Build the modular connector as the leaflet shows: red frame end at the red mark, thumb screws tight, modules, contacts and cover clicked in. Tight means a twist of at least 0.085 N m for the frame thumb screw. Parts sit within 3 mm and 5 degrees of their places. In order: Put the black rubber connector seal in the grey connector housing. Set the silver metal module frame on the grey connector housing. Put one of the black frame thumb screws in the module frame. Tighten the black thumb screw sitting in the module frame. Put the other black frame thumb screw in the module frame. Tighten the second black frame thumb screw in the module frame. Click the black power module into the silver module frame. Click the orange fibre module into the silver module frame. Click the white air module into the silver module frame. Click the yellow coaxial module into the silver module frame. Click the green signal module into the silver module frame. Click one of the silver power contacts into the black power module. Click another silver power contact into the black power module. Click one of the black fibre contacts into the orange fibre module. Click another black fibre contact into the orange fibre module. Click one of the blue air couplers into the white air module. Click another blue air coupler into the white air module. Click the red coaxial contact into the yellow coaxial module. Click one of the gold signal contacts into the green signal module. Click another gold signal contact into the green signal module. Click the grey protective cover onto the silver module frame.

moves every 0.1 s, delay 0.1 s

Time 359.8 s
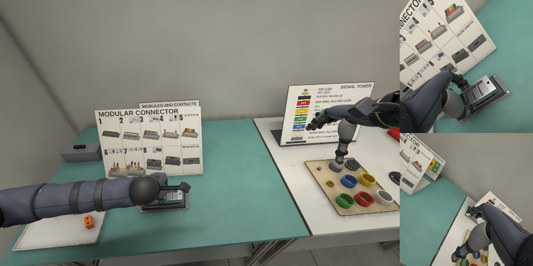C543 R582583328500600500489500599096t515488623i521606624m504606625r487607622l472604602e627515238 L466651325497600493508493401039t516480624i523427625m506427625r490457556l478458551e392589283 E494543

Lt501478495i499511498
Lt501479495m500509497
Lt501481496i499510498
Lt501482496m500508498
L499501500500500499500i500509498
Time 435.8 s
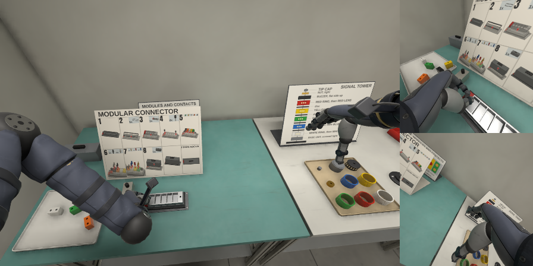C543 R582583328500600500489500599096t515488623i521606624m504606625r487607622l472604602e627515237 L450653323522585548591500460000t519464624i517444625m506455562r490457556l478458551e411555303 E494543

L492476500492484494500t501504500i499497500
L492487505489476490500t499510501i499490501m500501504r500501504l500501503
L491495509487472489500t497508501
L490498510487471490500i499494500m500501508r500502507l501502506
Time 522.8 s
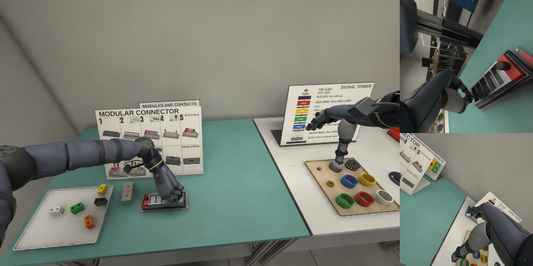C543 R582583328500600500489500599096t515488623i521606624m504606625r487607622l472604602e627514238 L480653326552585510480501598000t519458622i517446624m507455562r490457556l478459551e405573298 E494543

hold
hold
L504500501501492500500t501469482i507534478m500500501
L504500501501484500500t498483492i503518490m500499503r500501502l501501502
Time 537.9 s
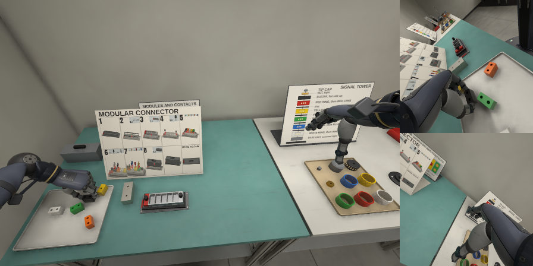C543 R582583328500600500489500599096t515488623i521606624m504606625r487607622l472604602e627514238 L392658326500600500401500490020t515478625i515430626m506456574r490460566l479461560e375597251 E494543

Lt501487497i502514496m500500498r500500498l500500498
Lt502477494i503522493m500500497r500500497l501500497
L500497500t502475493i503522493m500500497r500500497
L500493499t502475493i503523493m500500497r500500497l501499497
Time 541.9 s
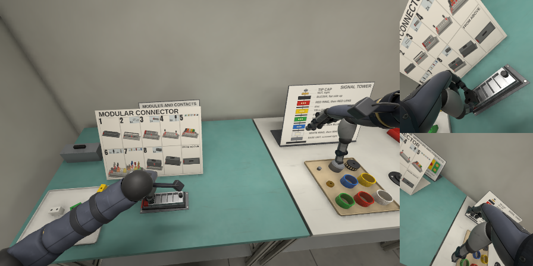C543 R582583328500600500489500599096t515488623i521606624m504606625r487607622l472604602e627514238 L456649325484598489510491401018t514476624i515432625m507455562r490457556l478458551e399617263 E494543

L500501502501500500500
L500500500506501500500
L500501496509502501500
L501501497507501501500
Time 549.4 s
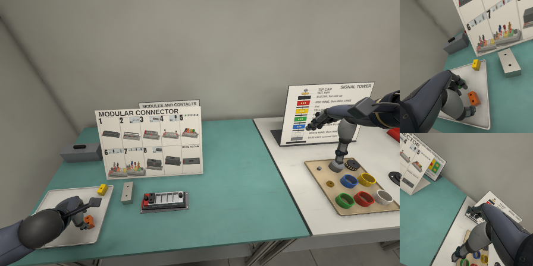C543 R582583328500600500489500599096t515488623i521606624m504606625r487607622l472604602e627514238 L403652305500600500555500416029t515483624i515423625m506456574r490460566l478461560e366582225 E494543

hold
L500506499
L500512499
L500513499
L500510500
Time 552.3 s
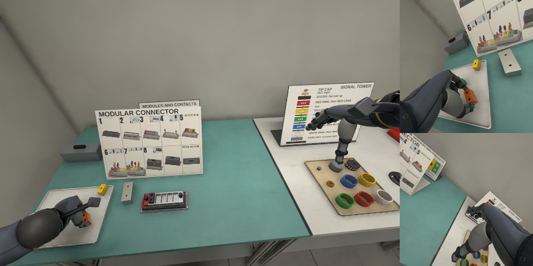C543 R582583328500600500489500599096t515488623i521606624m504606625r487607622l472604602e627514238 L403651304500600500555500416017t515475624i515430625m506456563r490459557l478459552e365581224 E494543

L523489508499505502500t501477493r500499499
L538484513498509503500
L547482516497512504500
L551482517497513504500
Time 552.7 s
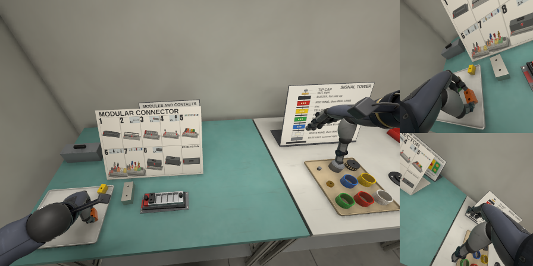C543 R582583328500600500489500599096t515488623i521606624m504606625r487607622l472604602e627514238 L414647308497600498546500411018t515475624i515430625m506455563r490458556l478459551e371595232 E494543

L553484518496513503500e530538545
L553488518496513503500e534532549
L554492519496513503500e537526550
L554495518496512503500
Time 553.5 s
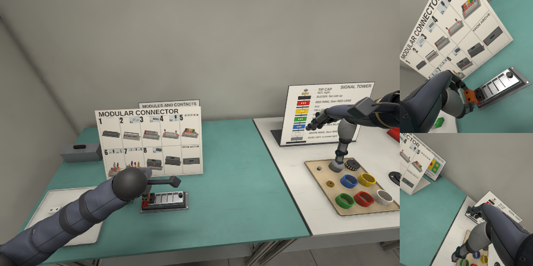C543 R582583328500600500489500599096t515488623i521606624m504606625r487607622l472604602e626514237 L458641323485598490512492401017t514475624i515430625m506455563r490458556l478459551e401615267 E494543

L509507503
L503503501
hold
hold
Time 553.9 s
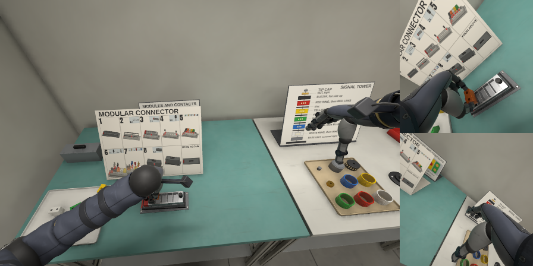C543 R582583328500600500489500599096t515488623i521606624m504606625r487607622l472604602e627514238 L462644325484598489509491401017t514475624i515430625m506455563r490458556l478459551e403616269 E494543

hold
L500504499
L500509499501499500500
L500510500
L499508500
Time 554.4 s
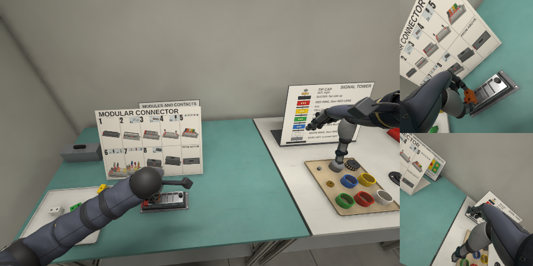C543 R582583328500600500489500599096t515488623i521606624m504606625r487607622l472604602e627514238 L462646325484598490510491401017t514475624i515430625m506455563r490458556l478459551e403617267 E494543

L499507500
L499505500
L500502501
L500501502
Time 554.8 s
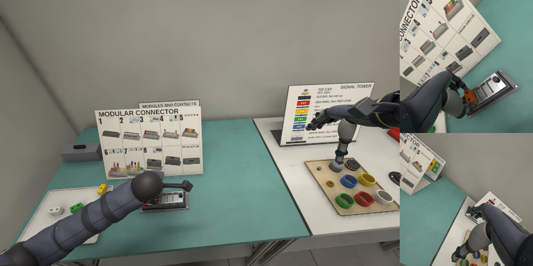C543 R582583328500600500489500599096t515488623i521606624m504606625r487607622l472604602e627514238 L462648325484598490510491401017t514475624i515430625m506455563r490458556l478459551e403618266 E494543

L500501500505501500500
L501501497510501500500
L501501496e494500494
L502500498503501500500
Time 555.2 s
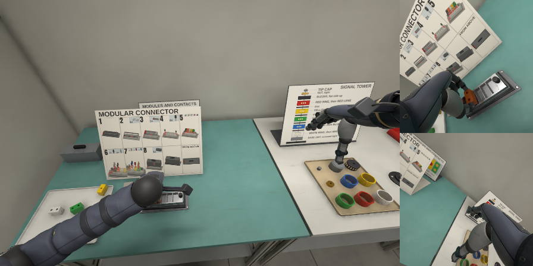C543 R582583328500600500489500599096t515488623i521606624m504606625r487607622l472604602e627514238 L462649325484599498509500400018t514476624i515431625m506455563r490458556l478459551e401618264 E494543

L499500500501501496500
L497501500501500491500
L495501499501500488500
L494501499501500489500
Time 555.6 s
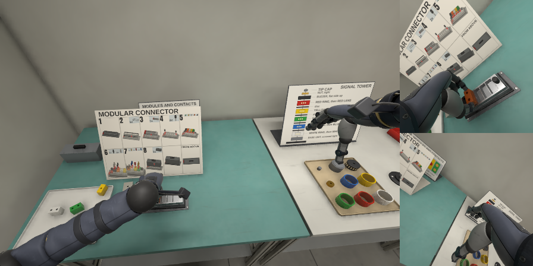C543 R582583328500600500489500599096t515488623i521606624m504606625r487607622l472604602e626514237 L462649324492600500509501400018t514476624i515431625m506455563r490458556l478459551e397617260 E494543

L496502499500500493500
L499503500500500497500
L500502500
hold
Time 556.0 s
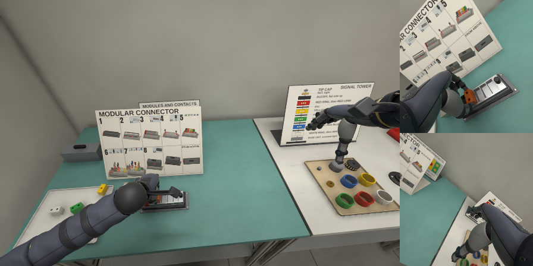C543 R582583328500600500489500599096t515488623i521606624m504606625r487607622l472604602e627514237 L461650324501600501509501400018t514476624i515431625m506455563r490458556l478459551e394617257 E494543

hold
hold
hold
L500503500
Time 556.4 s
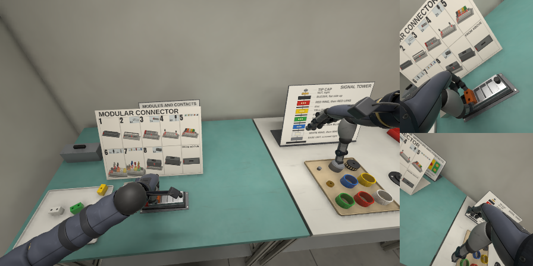C543 R582583328500600500489500599096t515488623i521606624m504606625r487607622l472604602e627514238 L461650324501600501509501400018t514476624i515431625m506455563r490458556l478459551e394617257 E494543

L500505500
L500506500
L500507500
hold
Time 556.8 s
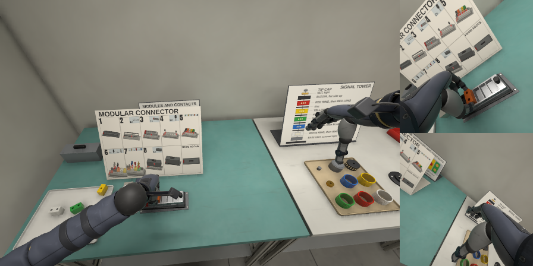C543 R582583328500600500489500599096t515488623i521606624m504606625r487607622l472604602e627514238 L461651324501600501509501400018t514476624i515431625m506455563r490458556l478459551e394617256 E494543

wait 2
Lt501488497i502512497
L500500500t501500500i500501500
L499494500499500501500t500501500i500499500
L499489500t500503500i500498500
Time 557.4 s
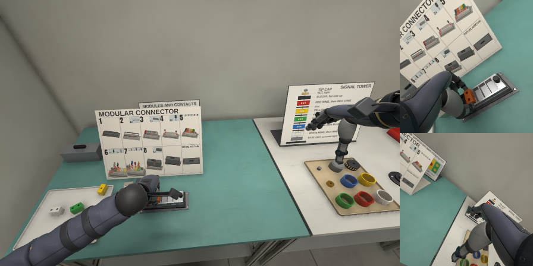C543 R582583328500600500489500599096t515488623i521606624m504606625r487607622l472604602e627514238 L461651324501600500509500400020t514477624i514429625m506455563r490458556l478459551e395617256 E494543

L500490500t500503500i500497500
L500495500t500505500i500496500m500501503r500501502l500501501
Lm500500506r500503503l500502505
Lt501502500m500500506r500501506
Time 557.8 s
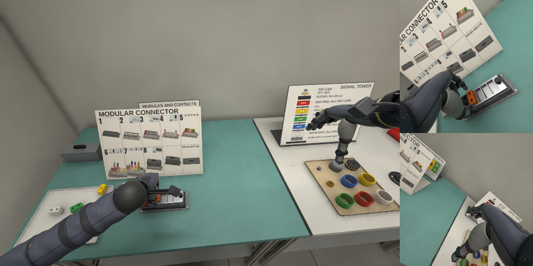C543 R582583328500600500489500599096t515488623i521606624m504606625r487607622l472604602e627514238 L460648324500600500509500400026t514482624i514425625m506456566r490459558l478460553e395616258 E494543

Lt501494500i501505500m500500508r500500508l501501507
L500501500t501487500i501512500m500501506
Lt500488500i500512500
L500502500t500496499i500505499r500500501
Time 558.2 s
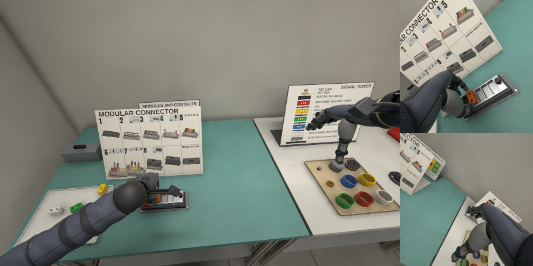C543 R582583328500600500489500599096t515488623i521606624m504606625r487607622l472604602e627514238 L460649324500600500509500400011t515472624i515435626m506457574r490459566l479461559e395616257 E494543

L500502500t502483495i503518494m500500498r500500498l500500498
L500503500t500499500i500501500m500499500r500501500l501500500
L500505499t500497500i500506499m500500499
L500507498500500501500i500504499m500500499r500500499l500500499
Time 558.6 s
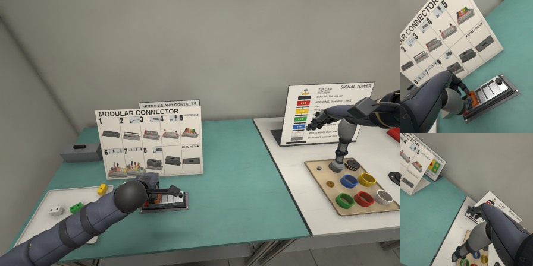C543 R582583328500600500489500599096t515488623i521606624m504606625r487607622l472604602e627514237 L460649325500600501509501400003t516465623i515439625m506456573r490460565l479461559e395617257 E494543

L500508498
L500510497500500500500t500499499i501506498m500500498r500499498
L500512498t500498499i501507498m500500498r500499498l500499499
Lt500497499i501508498m500500498l500499498
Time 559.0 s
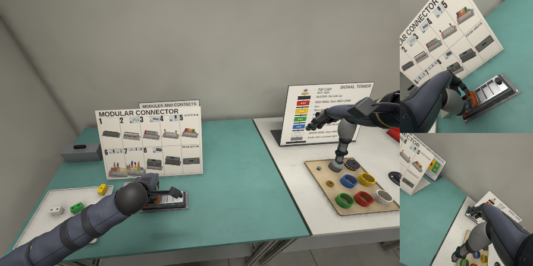C543 R582583328500600500489500599096t515488623i521606624m504606625r487607622l472604602e627514238 L460651325500600503509503400003t515465622i515438625m506456571r490459563l479461557e395617257 E494543

L500508498499500500500t501496499i502510497m500500498r500500498
Lt501495499i502511497
Lt501494498i502512496m500500498
Lt501492498i502513496l501500499
L500503497498500500500t501493498i502514495r500499499
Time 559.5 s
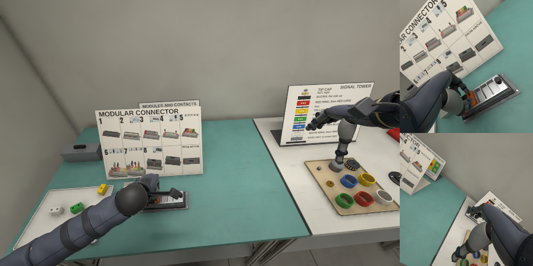C543 R582583328500600500489500599096t515488623i521606624m504606625r487607622l472604602e627514238 L460651325500600503509503400000t515462622i516439625m507456569r490459561l478460556e395617256 E494543

L500499497497500500500t501497500i502510497m500500499
L501496497t500499500
L501493497t500501500
L501494497t500498500i501510497r499500499l500500499
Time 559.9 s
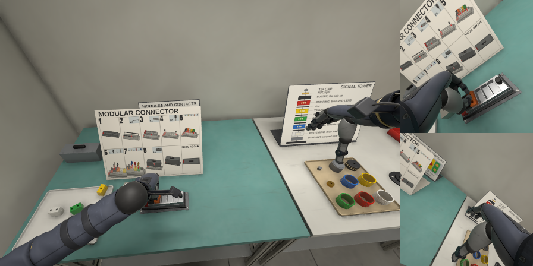C543 R582583328500600500489500599096t515488623i521606624m504606625r487607622l472604602e627514237 L461650324500600500509500400000t516459621i517446623m507456568r490458561l479460555e395617257 E494543

Lt499508503i498492503m500500506r500501505l500501504
Lr500501505
Lm500500505r500501505
Ll500500502
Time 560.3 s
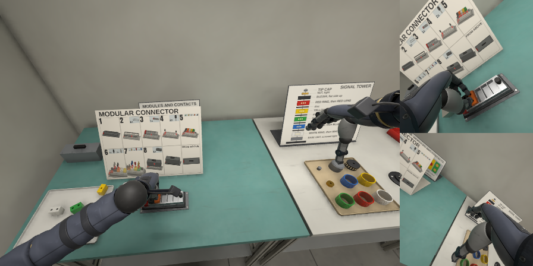C543 R582583328500600500489500599096t515488623i521606624m504606625r487607622l472604602e627514237 L460649324500600500509500400003t515466624i516440625m507456573r490460565l479461558e395617257 E494543

Ll500500501
hold
hold
L499502499
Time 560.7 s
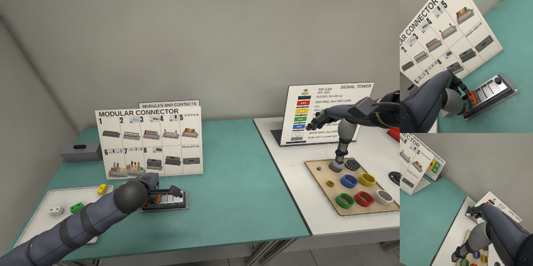C543 R582583328500600500489500599096t515488623i521606624m504606625r487607622l472604602e627514238 L460649324500600500509500400005t515468624i516439625m507456574r490460566l479461560e395617258 E494543

L499503499
L500504499
L500505500e498498500
L500507500501500500500
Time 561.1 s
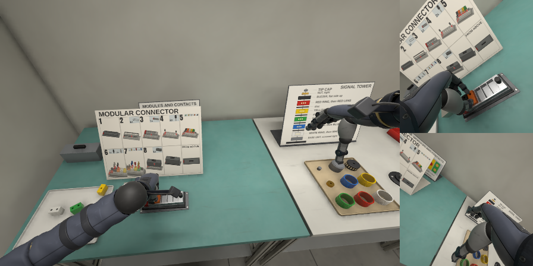C543 R582583328500600500489500599096t515488623i521606624m504606625r487607622l472604602e627514238 L461650324500600500509500400005t515468624i515439625m507456574r490460566l479461560e395617257 E494543

L499508500
L499510499500500500500i500498500
hold
hold
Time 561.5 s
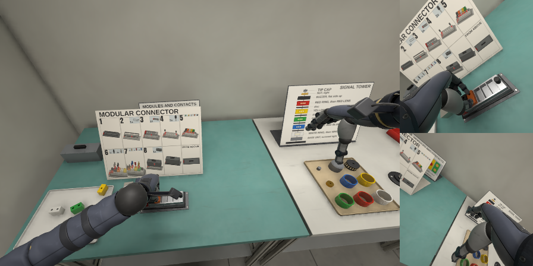C543 R582583328500600500489500599096t515488623i521606624m504606625r487607622l472604602e626514238 L460651325500600502509502400005t515467624i516440625m507456574r490460566l479461560e394617257 E494543

L499510500
hold
L499509500i500499501
L499505500
L499501500498500500500t501501501
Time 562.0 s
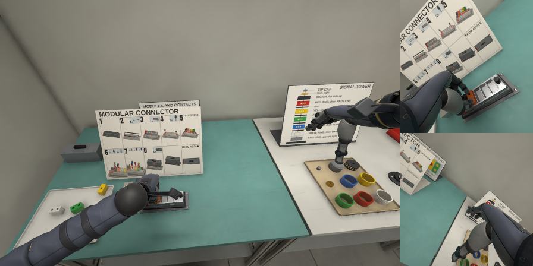C543 R582583328500600500489500599096t515488623i521606624m504606625r487607622l472604602e627514238 L460650325500600502509502400004t515467624i516439625m507456574r490460566l479461560e394617257 E494543

L499497500i499498501
L499495500
L500495500
L500497500i500501499
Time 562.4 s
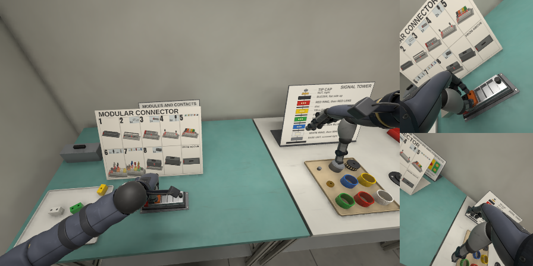C543 R582583328500600500489500599096t515488623i521606624m504606625r487607622l472604602e627514238 L460649324500600500509500400007t516468625i515437626m507456574r490460566l479461560e394616257 E494543

L500498500t499500500
hold
hold
hold
L486492498500506500500t500503500i499496500
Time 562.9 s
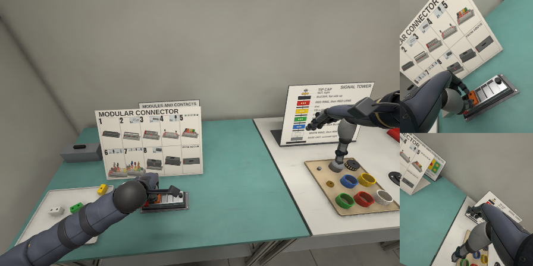C543 R582583328500600500489500599096t515488623i521606624m504606625r487607622l472604602e627514238 L460648324500600500509500400006t515468625i515439625m507456574r490460566l479461560e394616257 E494543

L471486497500513501500t500512500i499488500
L457487496500520500500t501514499i500486500
L450491494499524500500t500511499
L446493493499525500500i500495500
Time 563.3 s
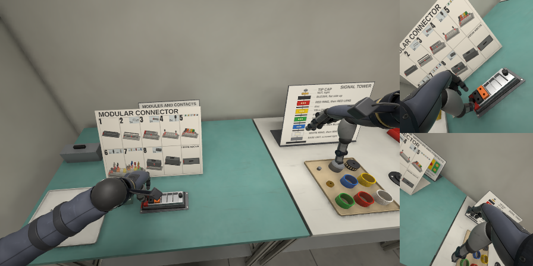C543 R582583328500600500489500599096t515488623i521606624m504606625r487607622l472604602e627514238 L447644323499600500487500401024t515480624i515426625m507456574r490460566l479461560e377601247 E494543

L446495494500525499500t500502500
L447498494500525499500
L448501495500524499500
L449503496500523499500
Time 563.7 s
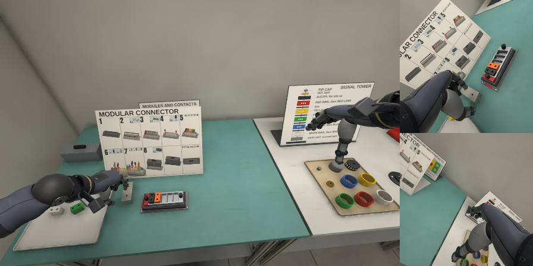C543 R582583328500600500489500599096t515488623i521606624m504606625r487607622l472604602e627514238 L424642320499600500451499413029t515483624i515423625m507456574r490460566l479461560e365579235 E494543

L450504496500522500500
L451505495500522500500
L451506494500523500500
L450508495500525499500
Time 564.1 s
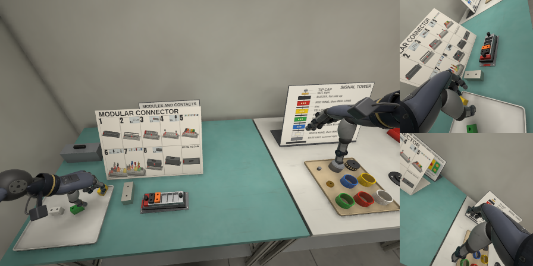C543 R582583328500600500489500599096t515488623i521606624m504606625r487607622l472604602e627514238 L403644318499600500426499433029t515483624i515423625m507456574r490460566l479461560e363572231 E494543

L449510495500526499500
L450512495500525500500
L450514495500525501500
L457513495500522501500
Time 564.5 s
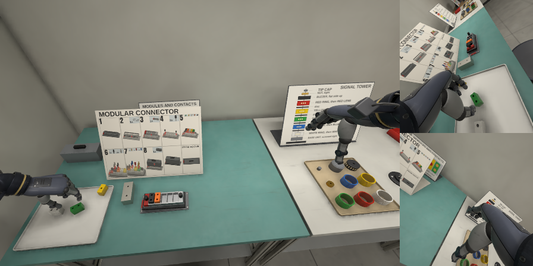C543 R582583328500600500489500599096t515488623i521606624m504606625r487607622l472604602e627514238 L381649315500600500407500464029t515483624i515423625m507456574r490460566l479461560e365579236 E494543

L469510496499517500500
L481506497499511501500
L490503499
L496502500500502501500
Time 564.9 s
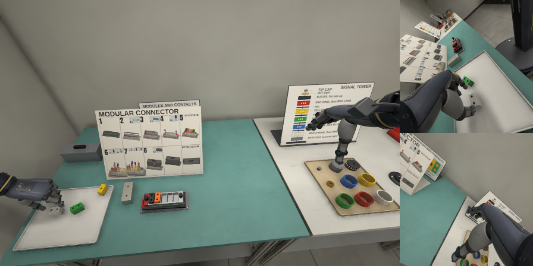C543 R582583328500600500489500599096t515488623i521606624m504606625r487607622l472604602e627514237 L369652313500600500401501485029t515483624i515423625m507456574r490460566l479461560e368584243 E494543

L499501500
hold
hold
L501505500
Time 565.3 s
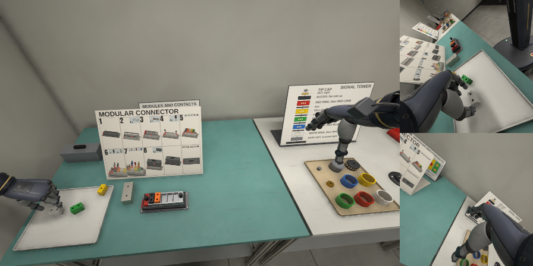C543 R582583328500600500489500599096t515488623i521606624m504606625r487607622l472604602e627514238 L368653314500600500401500486029t515483624i515423625m507456574r490460566l479461560e368584243 E494543

L501511500
L501513501e502503505
L501510501
L500505500
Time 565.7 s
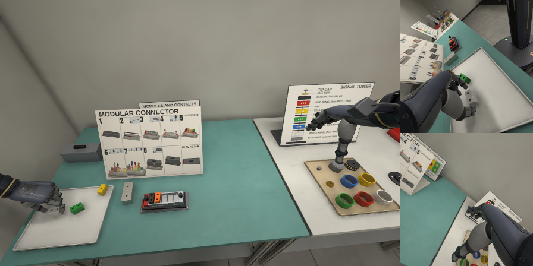C543 R582583328500600500489500599096t515488623i521606624m504606625r487607622l472604602e627514238 L368657314500600500401500486029t515483624i515423625m507456574r490460566l479461560e368585244 E494543

hold
hold
hold
Lt500495500i500504500
Li500505500
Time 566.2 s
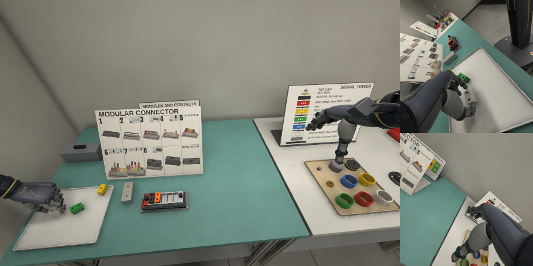C543 R582583328500600500489500599096t515488623i521606624m504606625r487607622l472604602e627514238 L368658314500600500401500486027t515482624i515424625m507456574r490460566l479461560e368585244 E494543

Lt500495500i500505500
Lt500496500i500505500
Lt500496500i500505500
Lt500501500i500501500
Lt500492499i501509498m500500499r500500499l500500499
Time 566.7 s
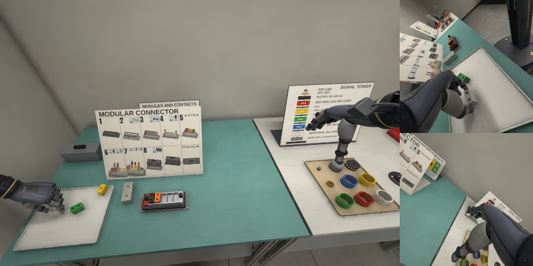C543 R582583328500600500489500599096t515488623i521606624m504606625r487607622l472604602e627514238 L368658314500600500401500486020t515478624i515429626m507456574r490460566l479461560e368585244 E494543

Lt501483496i502518495m500500497r500500497l501500497
L500499500t502476493i503523493
L500495500m500500497r500500497l501499497
L500490500t502476493i504524493m500500497r500500497
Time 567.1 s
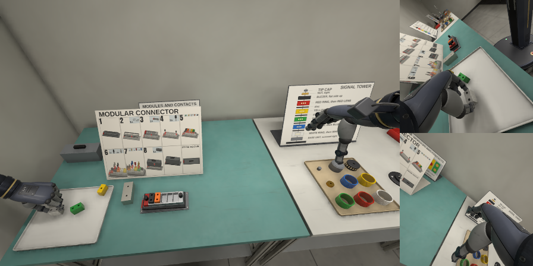C543 R582583328500600500489500599096t515488623i521606624m504606625r487607622l472604602e627514238 L368657314500600500401500486017t515476624i514431625m507456571r490460563l479461556e368585244 E494543

L500487500i504524492m500500497r500500497l500500498
L501486500m500500497r500500497l500500498
L500490501
L500495501m500500497r500499497l500499498
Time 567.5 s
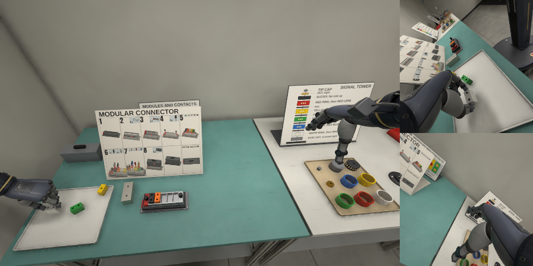C543 R582583328500600500489500599096t515488623i521606624m504606625r487607622l472604602e627514238 L368652314500600500401500486017t515476624i514431625m507456567r490460560l479460554e367583243 E494543

L500498500
Lm500500497l500499498
Lm500499498r500499499
hold
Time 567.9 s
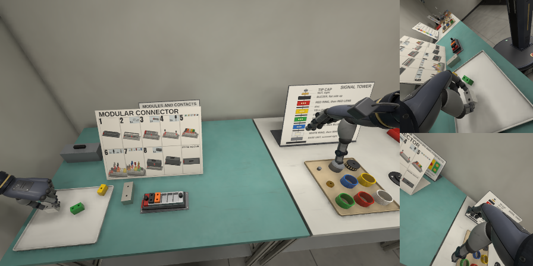C543 R582583328500600500489500599096t515488623i521606624m504606625r487607622l472604602e627514238 L368651314500600500401500486018t515476624i514431625m507456564r490459557l478459552e367583243 E494543

L503500500499499500500
L515495502499493501500r499499499l500499499
L529490504499487502500
L540485504499482502500
